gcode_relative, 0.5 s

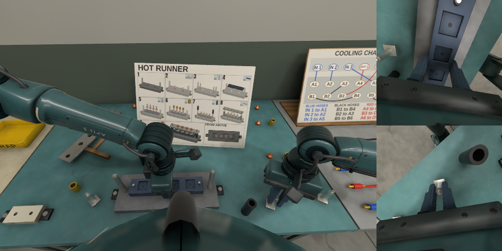R 265 -251 46, -18 8 -98, 42 91 0, 13. L 314 54 49, 0 0 -100, -100 -1 0, 44. Base. Camera 111 -3 508, 70 -2 -71, -3 -100 0

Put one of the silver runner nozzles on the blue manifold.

T1 G91 G1 X0.0 Y0.0 Z0.0 A0.0 B0.0 C0.0 S0.0
T2 G91 G1 X-0.7 Y0.1 Z-4.0 A0.0 B0.0 C0.0 S58.9
